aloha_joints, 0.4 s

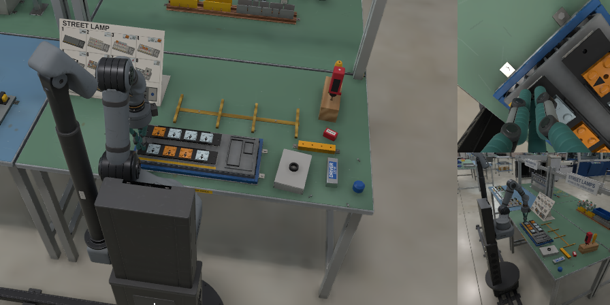R joints -69 64 15 131 -11 40 87, 382 168 65, 0 -1 -100, 100 -2 0, 7. Torso joints 688. Base. Camera -784 -263 1453, 65 6 -76, 14 -99 3
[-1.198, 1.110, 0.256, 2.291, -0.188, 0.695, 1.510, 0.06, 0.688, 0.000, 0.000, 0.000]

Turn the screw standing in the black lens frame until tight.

[-1.330, 1.270, 0.307, 2.203, -0.196, 0.739, 2.370, 0.14, 0.688, 0.000, 0.000, 0.000]
